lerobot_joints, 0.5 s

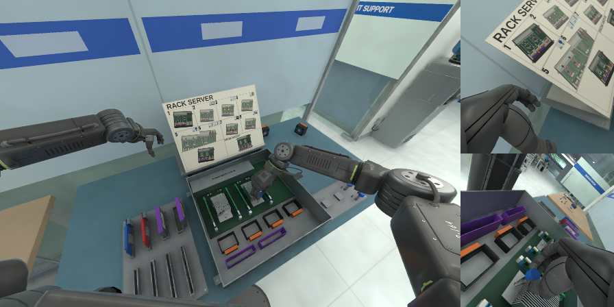R joints 71 35 -92 86 114 -69 -85, 450 -86 86, -2 -1 -100, -58 81 0, 14, tips 12 26 105, 20 52 106, 5 53 105, -9 36 47, -18 35 43. L joints 108 70 -118 108 64 -50 50, 546 331 216, 0 0 -100, -100 -1 0, 58, tips 13 -4 105, 20 -75 105, 6 -74 105, -8 -34 56, -18 -33 50. Torso joints 773. Base. Camera 134 8 638, 69 6 -72, 8 -100 0
{"right_j1.pos": 71.4, "right_j2.pos": 35.1, "right_j3.pos": -92.3, "right_j4.pos": 85.6, "right_j5.pos": 113.9, "right_j6.pos": -69.4, "right_j7.pos": -84.6, "right_grip.pos": 18, "right_thumb_x.pos": 12.5, "right_thumb_y.pos": 25.7, "right_thumb_z.pos": 104.7, "right_index_x.pos": 19.8, "right_index_y.pos": 52.1, "right_index_z.pos": 105.5, "right_middle_x.pos": 5.3, "right_middle_y.pos": 52.7, "right_middle_z.pos": 104.9, "right_ring_x.pos": -8.8, "right_ring_y.pos": 36.0, "right_ring_z.pos": 46.8, "right_little_x.pos": -18.3, "right_little_y.pos": 35.0, "right_little_z.pos": 43.1, "left_j1.pos": 108.3, "left_j2.pos": 69.7, "left_j3.pos": -118.2, "left_j4.pos": 108.1, "left_j5.pos": 64.3, "left_j6.pos": -49.8, "left_j7.pos": 50.1, "left_grip.pos": 71, "left_thumb_x.pos": 12.6, "left_thumb_y.pos": -4.1, "left_thumb_z.pos": 104.6, "left_index_x.pos": 20.1, "left_index_y.pos": -74.7, "left_index_z.pos": 105.4, "left_middle_x.pos": 5.6, "left_middle_y.pos": -74.0, "left_middle_z.pos": 104.7, "left_ring_x.pos": -8.0, "left_ring_y.pos": -33.6, "left_ring_z.pos": 55.6, "left_little_x.pos": -18.2, "left_little_y.pos": -33.0, "left_little_z.pos": 49.8, "t1.pos": 772.7, "forward.pos": 0.0, "left.pos": 0.0, "turn_left.pos": 0.0}

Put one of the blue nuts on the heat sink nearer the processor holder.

{"right_j1.pos": 70.7, "right_j2.pos": 34.7, "right_j3.pos": -92.4, "right_j4.pos": 84.5, "right_j5.pos": 113.7, "right_j6.pos": -69.5, "right_j7.pos": -85.9, "right_grip.pos": 1, "right_thumb_x.pos": 14.2, "right_thumb_y.pos": 35.6, "right_thumb_z.pos": 101.9, "right_index_x.pos": 18.6, "right_index_y.pos": 45.2, "right_index_z.pos": 103.5, "right_middle_x.pos": 5.0, "right_middle_y.pos": 49.0, "right_middle_z.pos": 104.0, "right_ring_x.pos": -9.0, "right_ring_y.pos": 36.2, "right_ring_z.pos": 46.4, "right_little_x.pos": -18.0, "right_little_y.pos": 34.9, "right_little_z.pos": 43.1, "left_j1.pos": 108.3, "left_j2.pos": 69.6, "left_j3.pos": -118.2, "left_j4.pos": 108.1, "left_j5.pos": 64.3, "left_j6.pos": -49.8, "left_j7.pos": 50.1, "left_grip.pos": 72, "left_thumb_x.pos": 12.7, "left_thumb_y.pos": -4.5, "left_thumb_z.pos": 104.6, "left_index_x.pos": 20.1, "left_index_y.pos": -74.8, "left_index_z.pos": 105.4, "left_middle_x.pos": 5.5, "left_middle_y.pos": -74.2, "left_middle_z.pos": 104.7, "left_ring_x.pos": -8.0, "left_ring_y.pos": -33.6, "left_ring_z.pos": 55.7, "left_little_x.pos": -18.1, "left_little_y.pos": -33.0, "left_little_z.pos": 49.9, "t1.pos": 772.7, "forward.pos": 0.0, "left.pos": -0.2, "turn_left.pos": 0.0}
